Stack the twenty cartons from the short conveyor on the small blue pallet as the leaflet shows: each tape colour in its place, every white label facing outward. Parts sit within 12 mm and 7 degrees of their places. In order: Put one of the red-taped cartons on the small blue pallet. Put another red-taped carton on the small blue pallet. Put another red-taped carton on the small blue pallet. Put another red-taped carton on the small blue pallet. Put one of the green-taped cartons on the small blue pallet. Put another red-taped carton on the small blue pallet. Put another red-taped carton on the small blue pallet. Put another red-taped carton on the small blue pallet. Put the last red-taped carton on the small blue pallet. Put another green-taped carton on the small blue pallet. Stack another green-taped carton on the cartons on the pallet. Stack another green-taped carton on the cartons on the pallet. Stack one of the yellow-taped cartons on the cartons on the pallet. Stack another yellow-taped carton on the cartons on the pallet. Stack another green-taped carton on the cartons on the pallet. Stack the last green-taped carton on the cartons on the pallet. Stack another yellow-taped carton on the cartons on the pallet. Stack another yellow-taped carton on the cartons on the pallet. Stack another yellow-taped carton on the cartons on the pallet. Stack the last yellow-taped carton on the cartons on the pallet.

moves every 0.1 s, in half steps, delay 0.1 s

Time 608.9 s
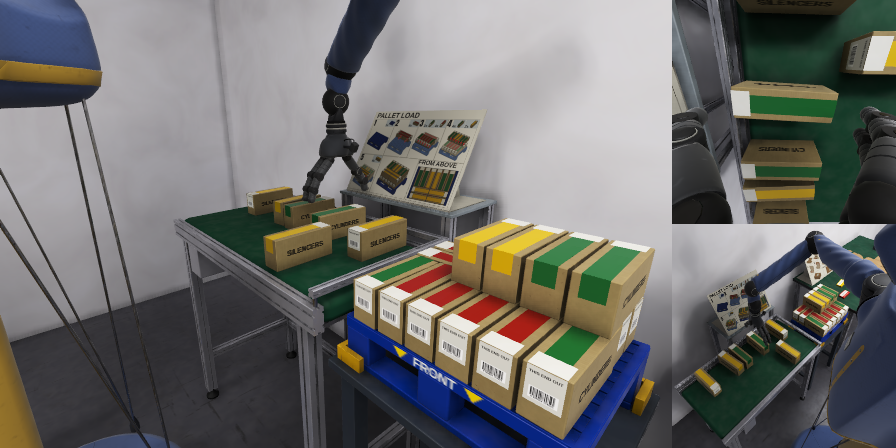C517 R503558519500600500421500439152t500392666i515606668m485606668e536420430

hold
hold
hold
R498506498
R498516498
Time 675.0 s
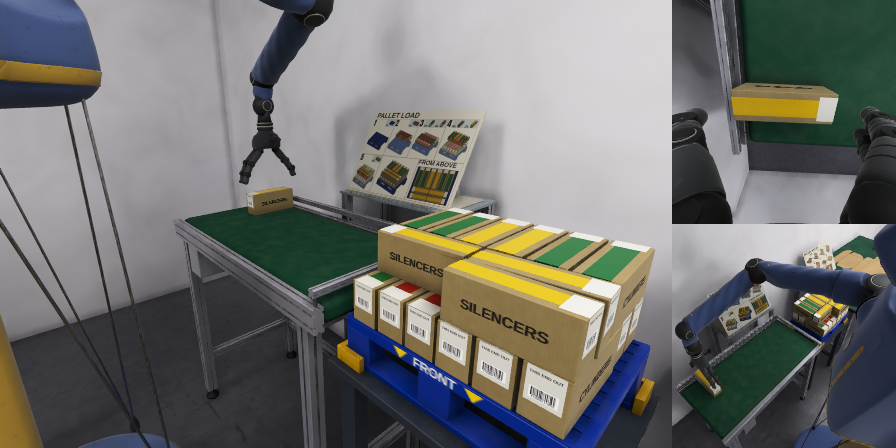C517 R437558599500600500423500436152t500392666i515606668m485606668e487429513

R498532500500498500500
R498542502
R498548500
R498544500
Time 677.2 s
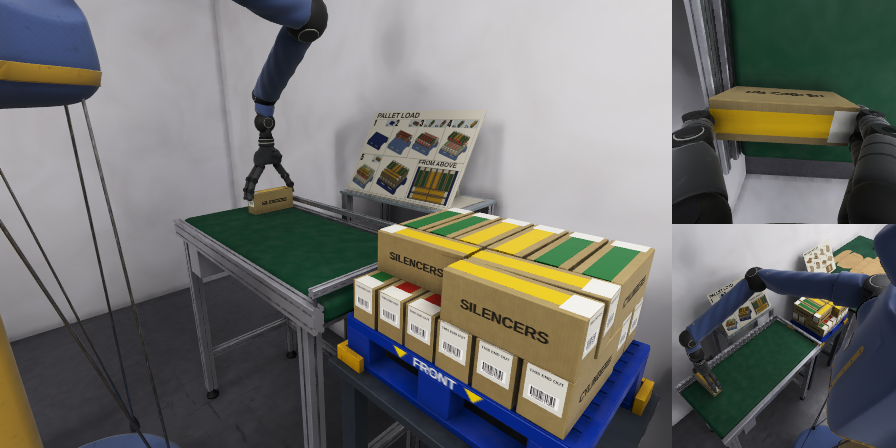C517 R437571599500600500424500435152t500404673i515596674m485596674e484436513

R498394498
R500380494
R507386476498504500500
R513406455498510500500
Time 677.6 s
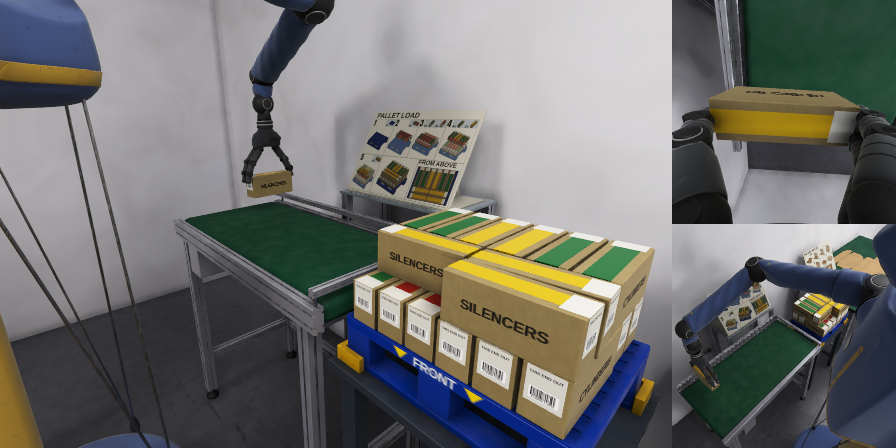C517 R437550598500600501424501435152t500404673i515596674m485596674e491422511

R528434424498516500500e557456450
R538458402498522500500e566450436
R545476383498524500500e575466417
R546486373498526500500e578488403
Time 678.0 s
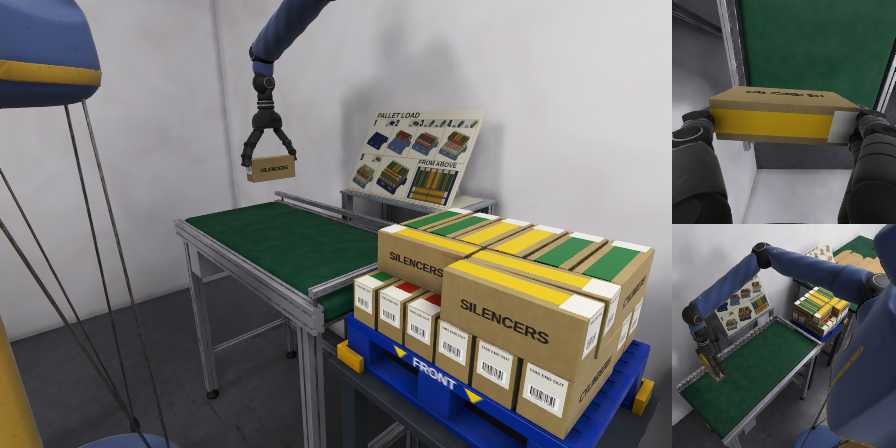C517 R444538582501600501416501445152t500404673i515596674m485596674e506413497

R548490369498528502500e574498399
R548490371498528502500
R548490369498528500500
R548488371498528500500
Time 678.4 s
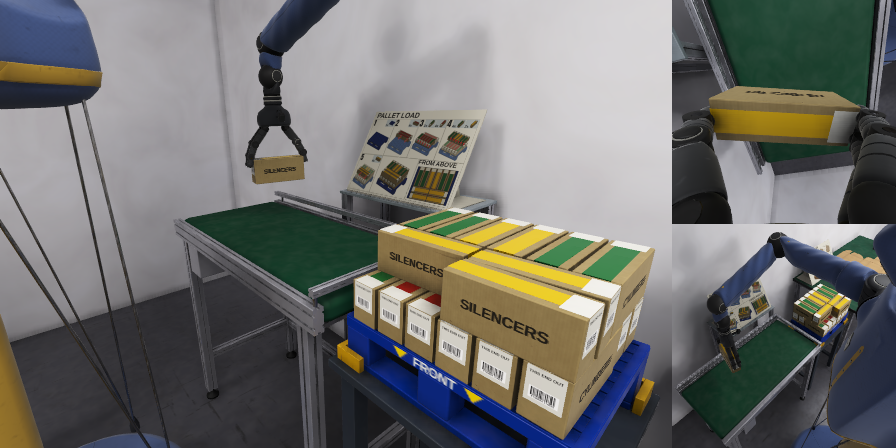C517 R455536555500600502407501463152t500404673i515596674m485596674e521412474

R548490371496528500500e557498378
R548490371496528502500e549494377
R548490371498528500500
R548490373498526500500
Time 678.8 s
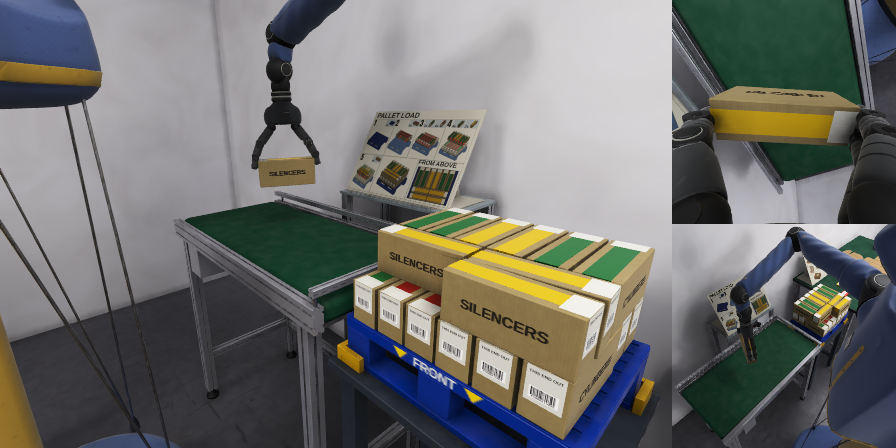C517 R466534528500600501401500483152t500404673i515596674m485596674e532411448

R548490371498526500500
R546488373498528500500
R546488371498528500500e517494347
R546488373498528500500i500472509e508494341
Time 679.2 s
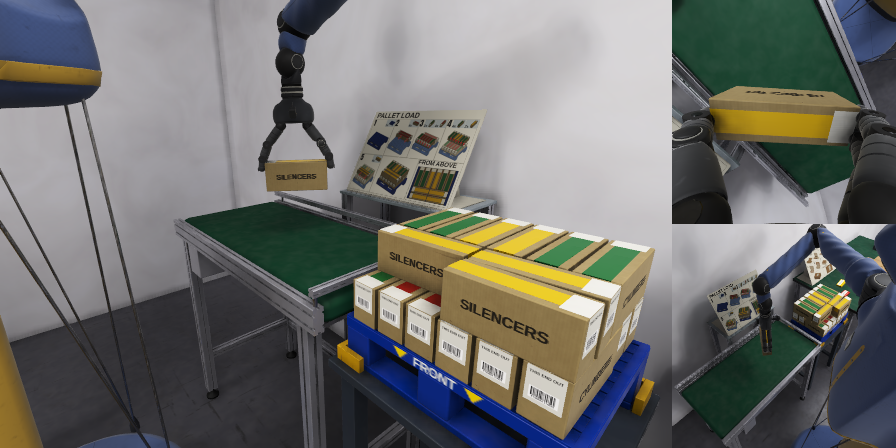C517 R477533501500600501400500503152t500404673i515596674m485596674e538411417

R547488375498526500500e500494336
R545490379498526500500
R541490387498524500500
R540490393500522500500
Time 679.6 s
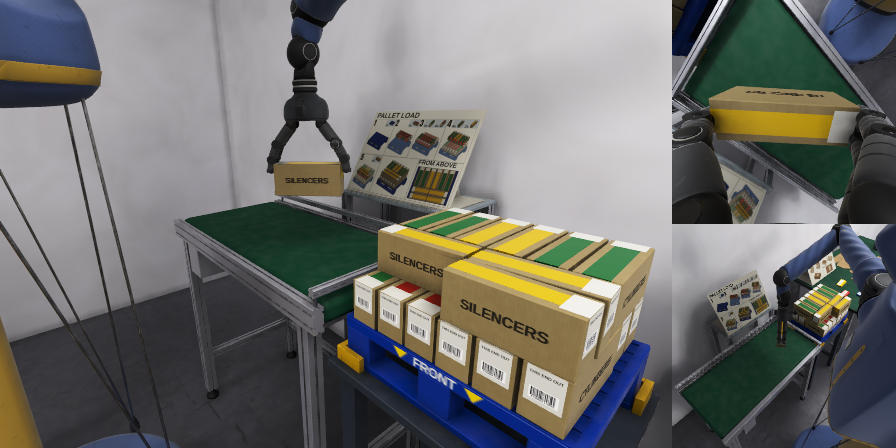C517 R488531475500600500403500522152t500404673i515596674m485596674e537410383

R540490395500522500500
R543490387498526500500
R545488381498526500500
R545488379500526500500
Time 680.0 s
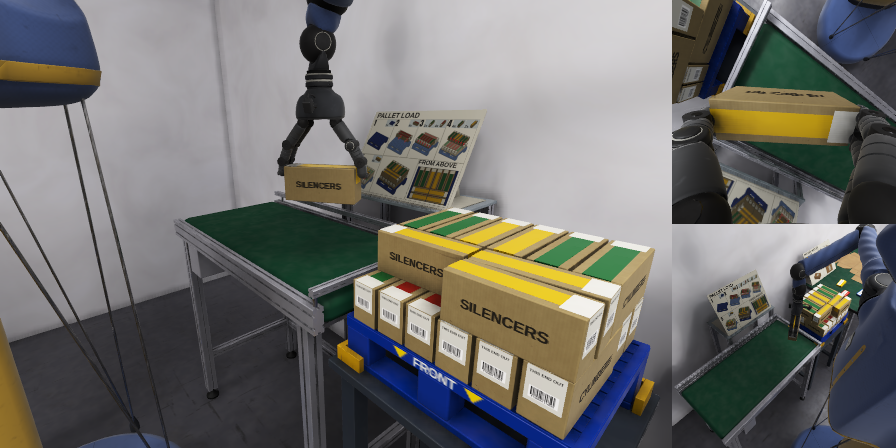C517 R497530452500600500408500539152t500404673i515596674m485596674e527409352

R545488377500526498500
R545490375498526498500e413496359
R548488373498528500500e406496365
R549488375500528500500e398494374
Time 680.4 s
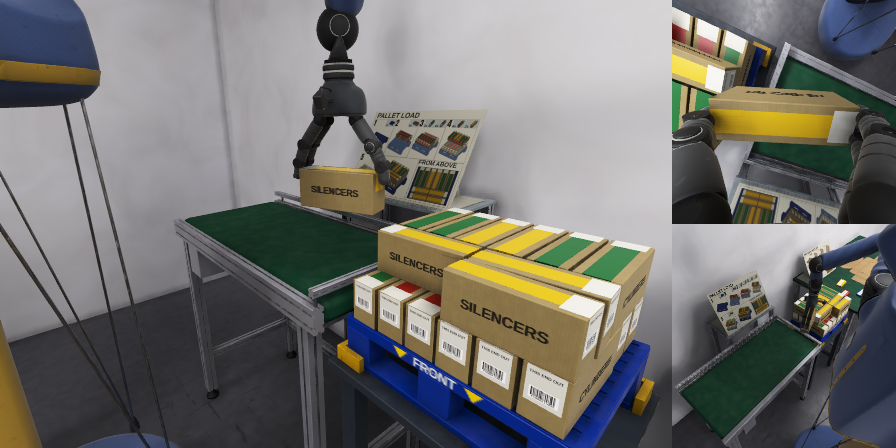C517 R508528426500600500417500556152t500404673i515596674m485596674e510407321

R549490375500528498500e399490388
R545492379500526498500e406490405
R540494391498524500500e424484430
R531500416498518500500e451462459
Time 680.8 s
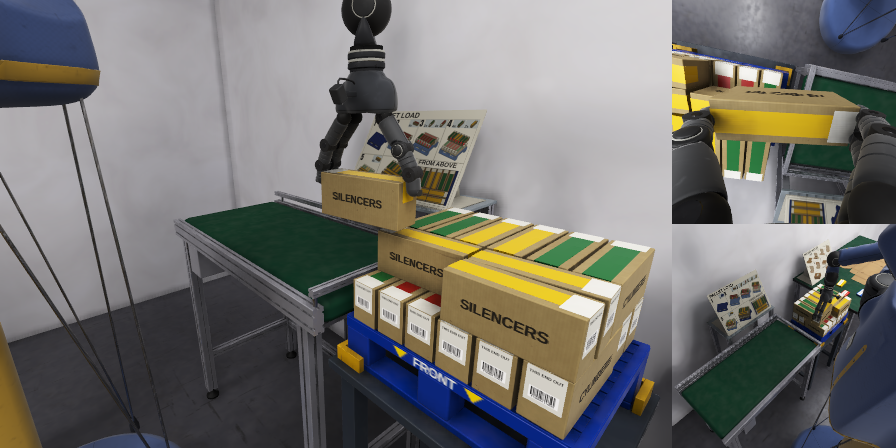C517 R518526400500600501430499571152t500404673i515596674m485596674e490405300

R521506445498512498500e481446487
R512508473e496462498
R504506492500502498500
R500504500
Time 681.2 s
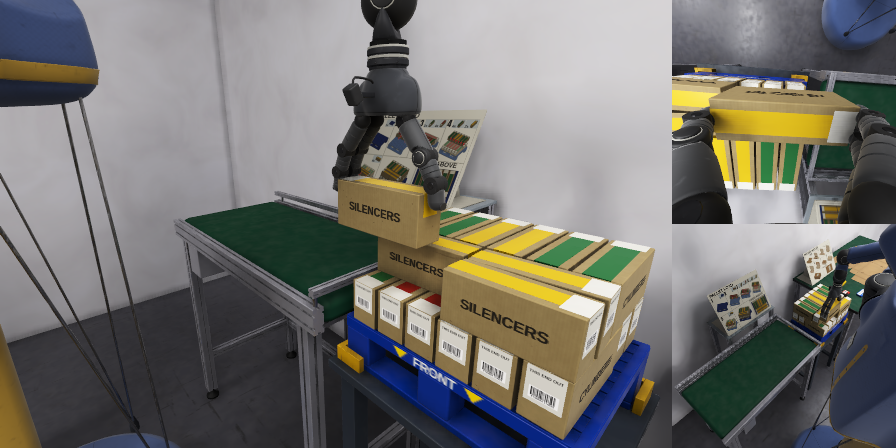C517 R523528390500600500435500576152t500404673i515596674m485596674e487397298

hold
hold
R496496502
hold
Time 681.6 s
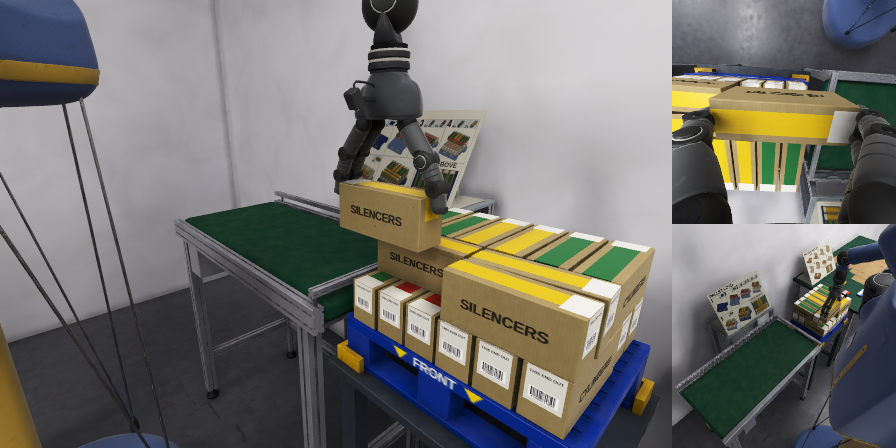C517 R523529389500600500435500576152t500404673i515596674m485596674e487397298

hold
R496496506
hold
hold
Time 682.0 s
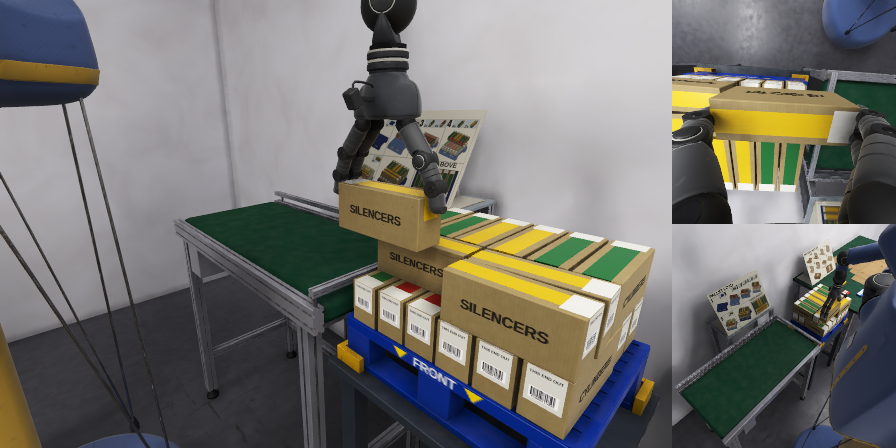C517 R523529390500600500435500576152t500404673i515596674m485596674e488397298

hold
R498506500
R498518500
R498536502
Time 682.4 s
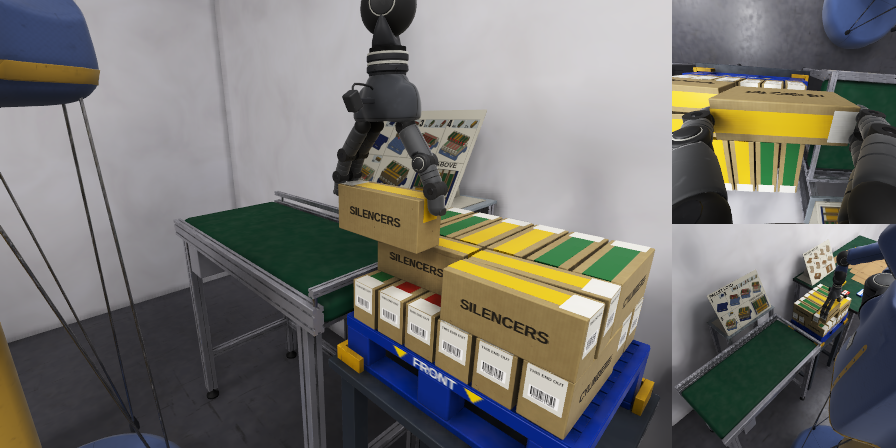C517 R523531390500600500435500576152t500404673i515596674m485596674e488397299

R498554502e523518521
R500564502e528522524
R502564504t500528509i500471509e530520526
R502554504e528514524
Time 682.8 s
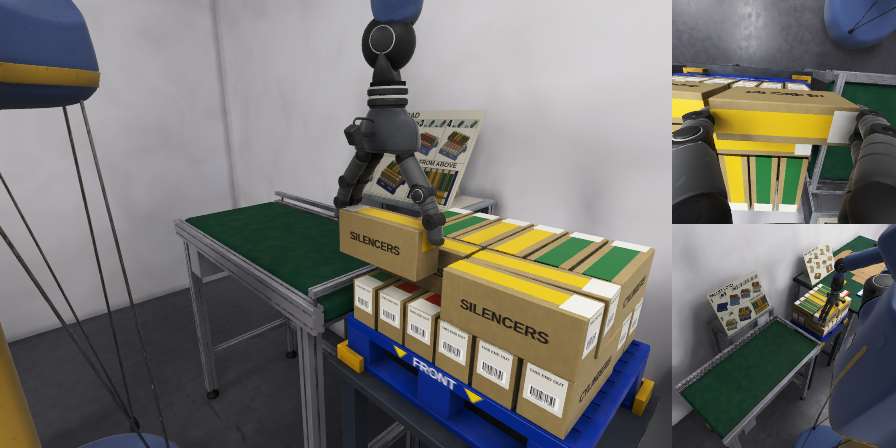C517 R523544390500600500435500576152t500404673i515596674m485596674e494400304

R502542506e523516521
R502526504
R500518504
R498508500
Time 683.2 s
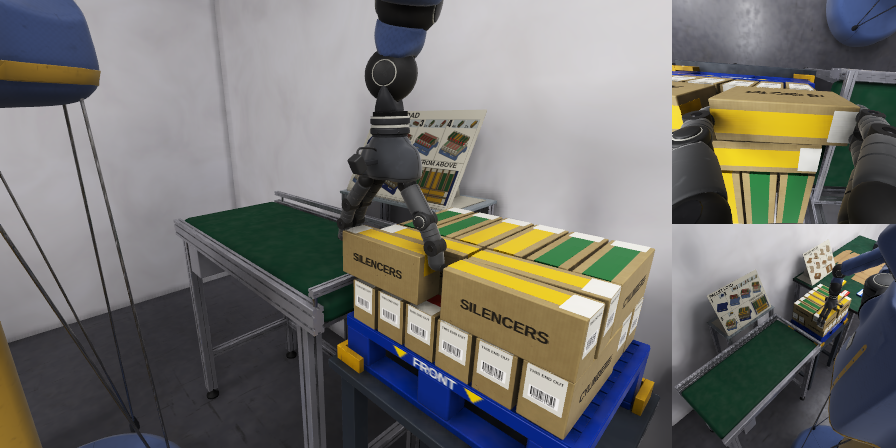C517 R524552391500600500435500576152t500404673i515596675m485596674e497402307

R498502500
hold
hold
Rt500514505i500486505m500490504
R498498500t500501500i500500501m500500501
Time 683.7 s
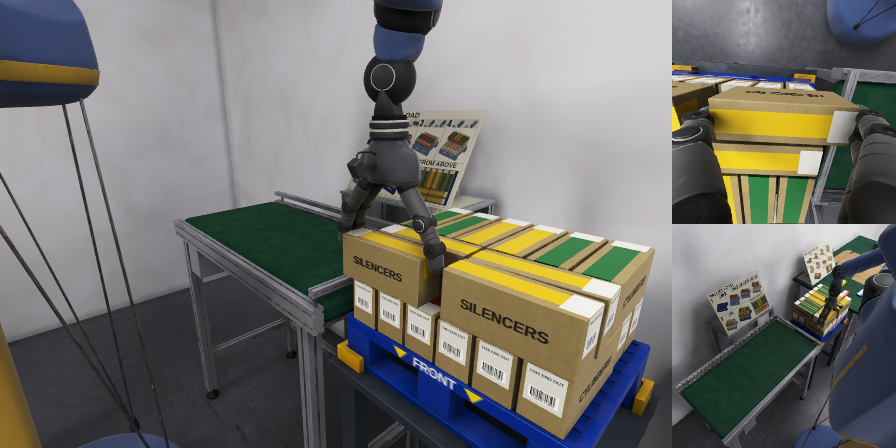C517 R524553391501600500435500576152t500403673i515596675m485596674e498402307

Rt500499499i500502499m500502499
R498496500t500498499i500502498m500502498
R498494500t500497499i500502498m500502498
Rt500492494i500507495m500507494
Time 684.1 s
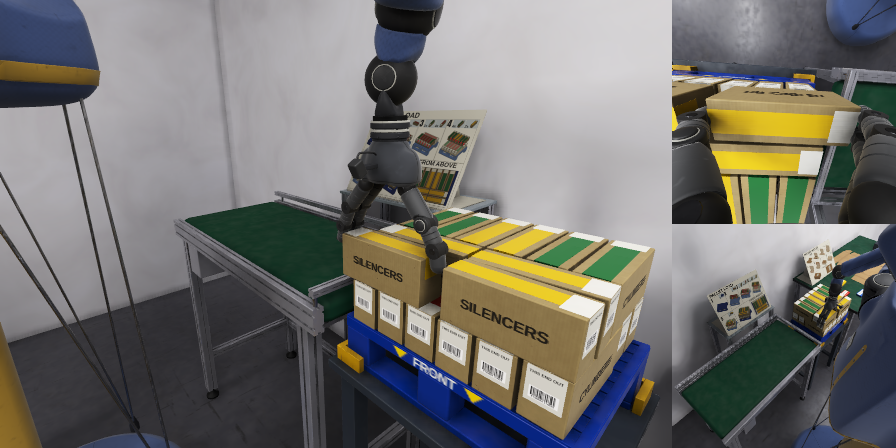C517 R524553391500600500435500576152t500399670i515599672m485599672e497402307

R498492500498500498500t500492494i500509494m500510493
R496492502496500496500t500494496i500506496m500507495
R496490502492500494500t500498500i500502499m500502500
R498488502487500491500
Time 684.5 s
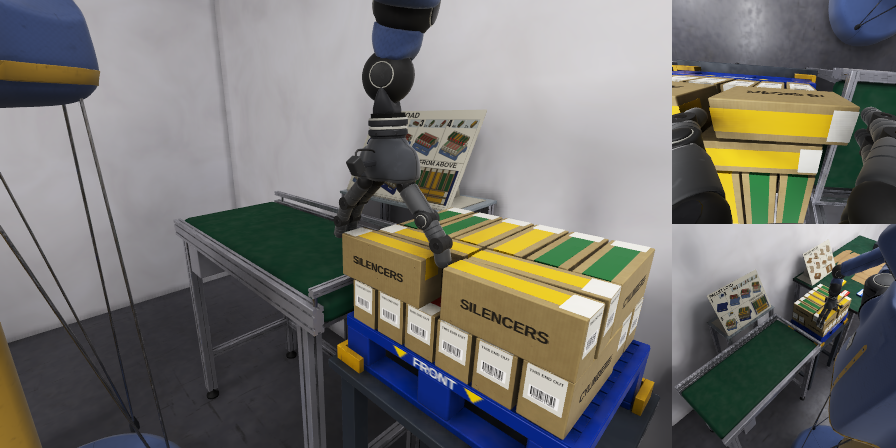C517 R524551391503600497435504576152t500391666i515607667m485608666e498402308

R502486498487500491500t500501501
R508488492489500491500
R513490481492500494500
R517494475e496504494
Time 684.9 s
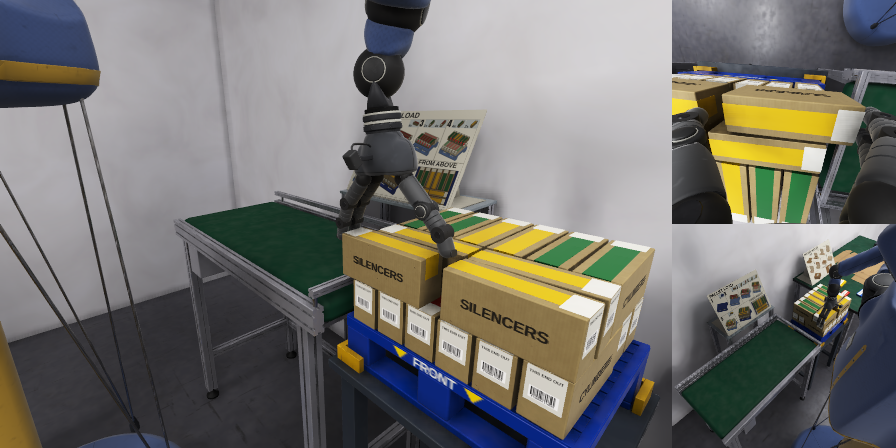C517 R526549389508599490436513576152t500392667i515607668m485607668e501401311

R518496473m500499500
R519498475
R513496483i500499500
R506494492500500498500
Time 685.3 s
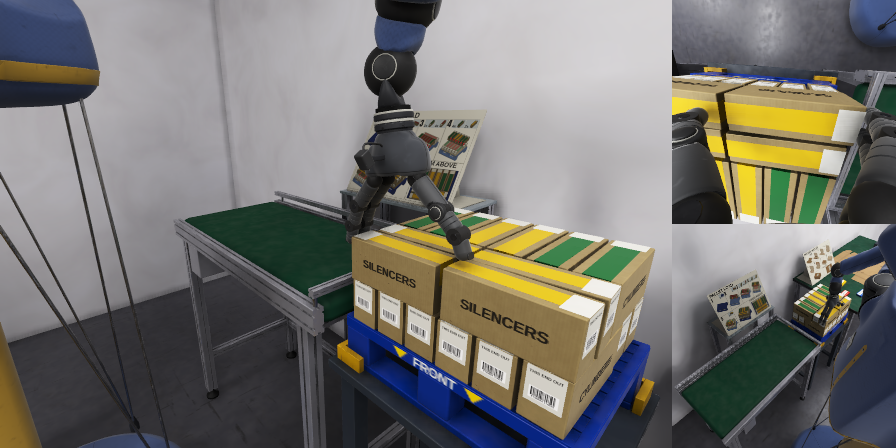C517 R530549384508599490436513576152t500392667i515607668m485606668e498401308

R498486500
R492478506
R492472506
R492474506
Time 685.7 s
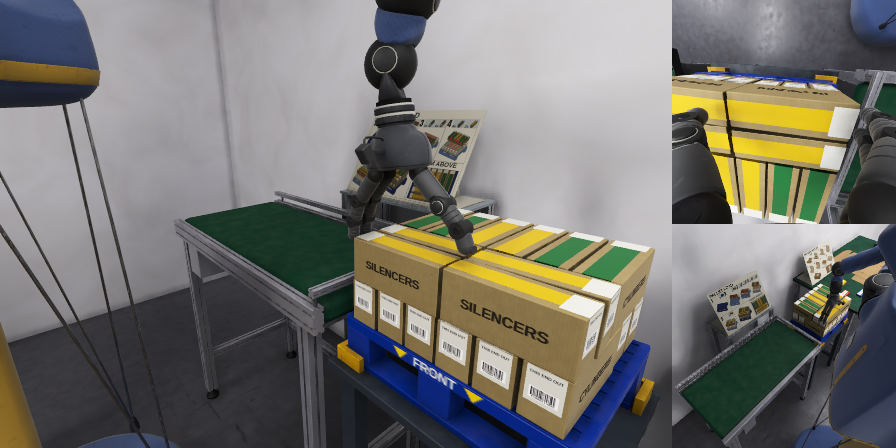C517 R529546385509599490436514576152t500392667i515606668m485606668e497400307

R496482504
R496490502
R498494502
hold
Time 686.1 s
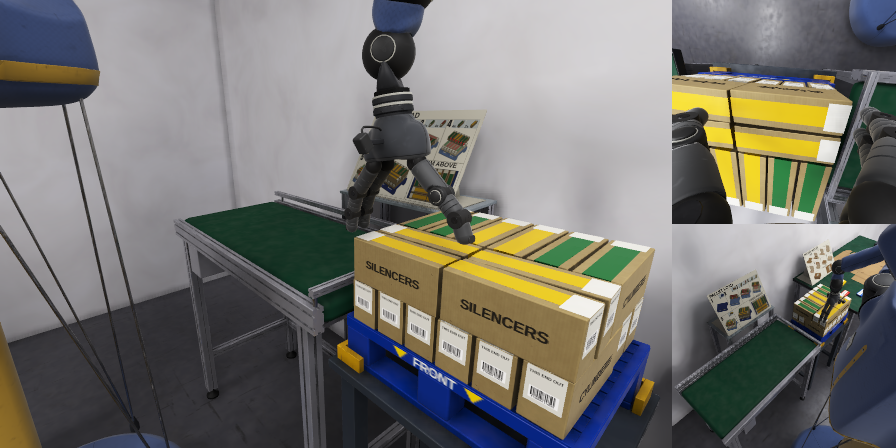C517 R529543385509599490436514576152t500392667i515606668m485606668e496399306

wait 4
R498498500
hold
hold
R498496500
hold
R498496500
R498488500e496506496
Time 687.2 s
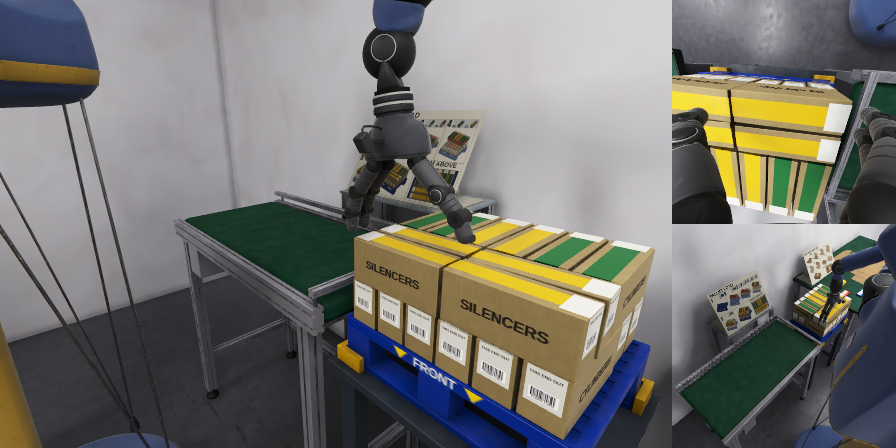C517 R529543385509599490436514576152t500392667i515606668m485606668e496399306

R498478500502500502500e487502489
R498460502506500506500e472500474
R498442506511500509500e468498472
R495434522511500509500
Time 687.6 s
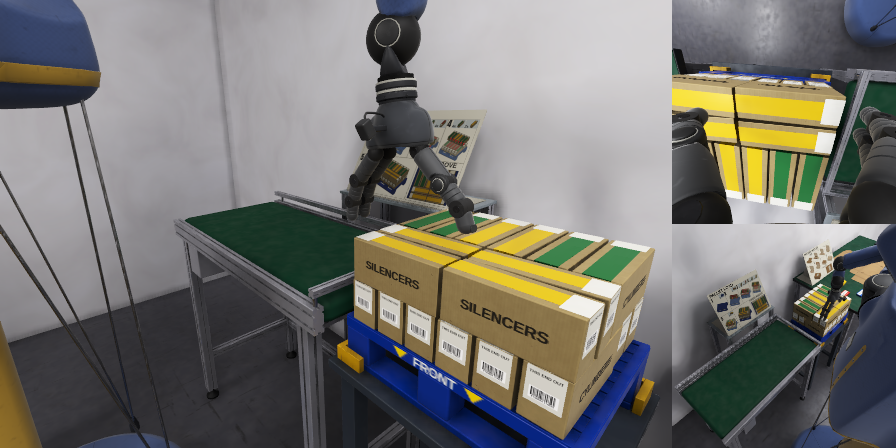C517 R529536386505600494436508576152t500392667i515606668m485606668e491399302

R494434540511500509500
R494440570508500508500e521506519
R490450593504500506500e547514541
R489458609e566516560
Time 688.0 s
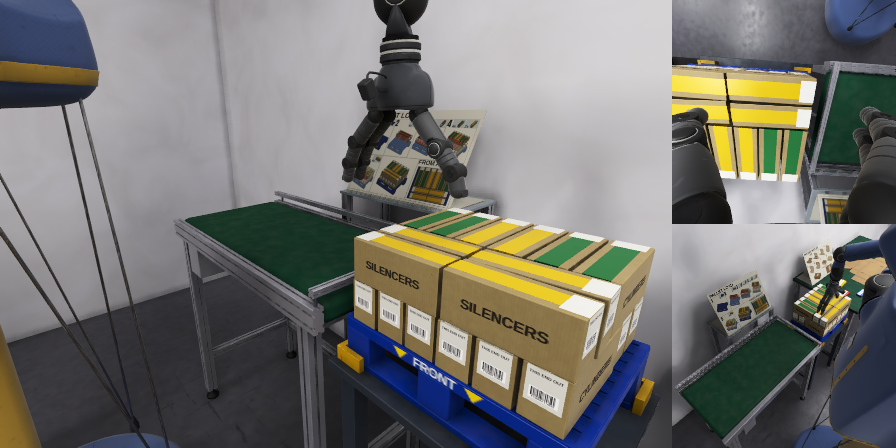C517 R527523399501600500435500576152t500392667i515606668m485606668e494399304

R487462611e570516568
R485460615e573518576
R485460613
R485462611
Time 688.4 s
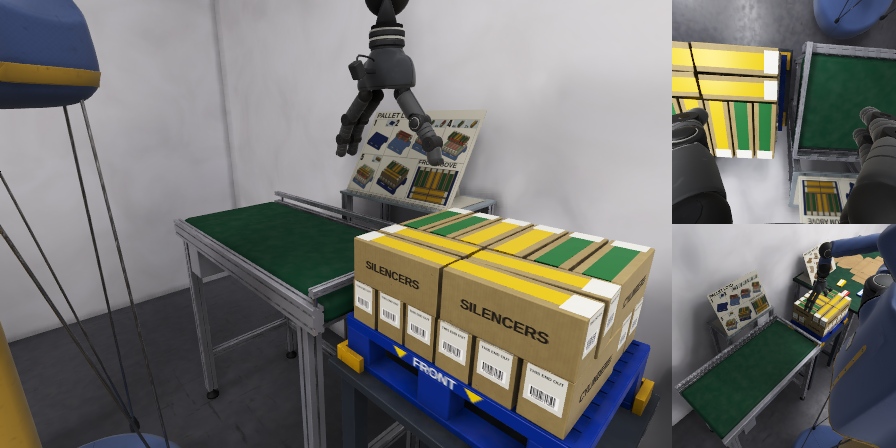C517 R525516422500600500435500576152t500392667i515606668m485606668e509403320

R485460611
R488466597e555500583
R489470579e542494568
R491480553e527494544
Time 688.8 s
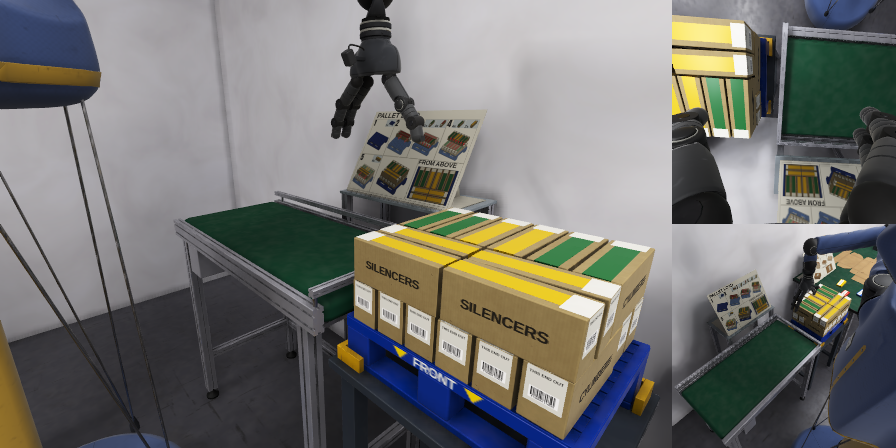C517 R523509443500600500435500576152t500392667i515606668m485606668e521403338

R492486531e514494527
R495492512e506498508
hold
hold
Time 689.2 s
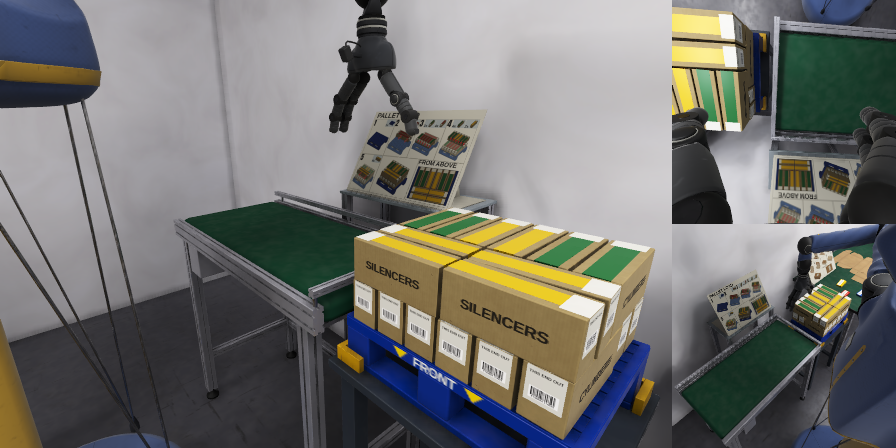C517 R522507447500600500435500576152t500392667i515606668m485606668e523403342

R496498500
hold
R496496500
hold
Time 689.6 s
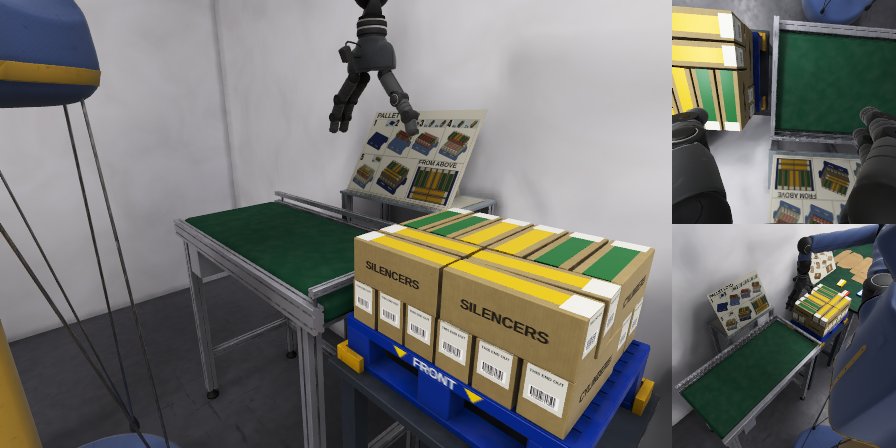C517 R522508447500600500435500576152t500392667i515606668m485606668e523403343

hold
R496496498
R496496498
hold
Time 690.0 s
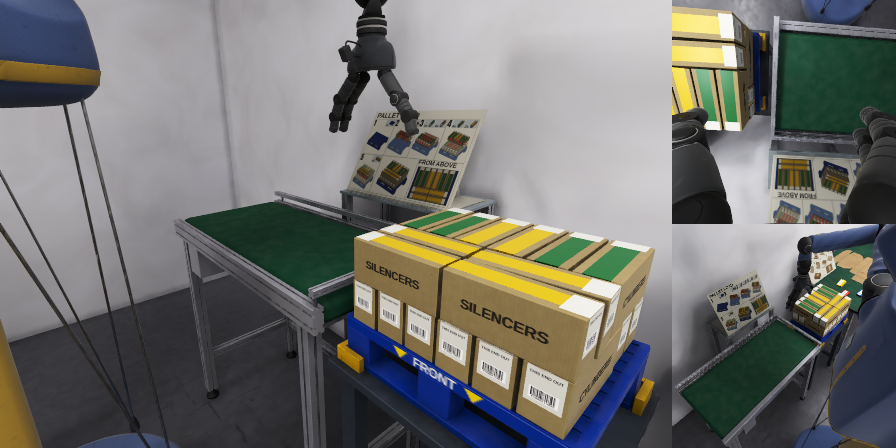C517 R522507447500600500435500576152t500392667i515606668m485606668e523403342

hold
hold
hold
hold
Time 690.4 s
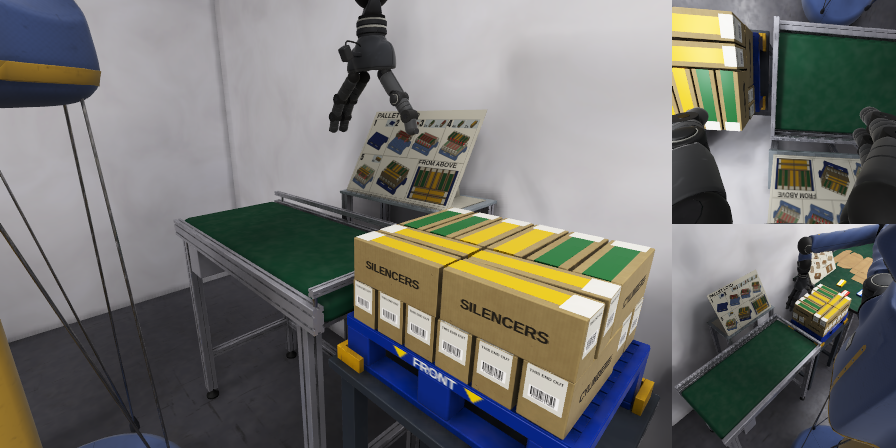C517 R522507447500600500435500576152t500392667i515606668m485606668e523403342

done
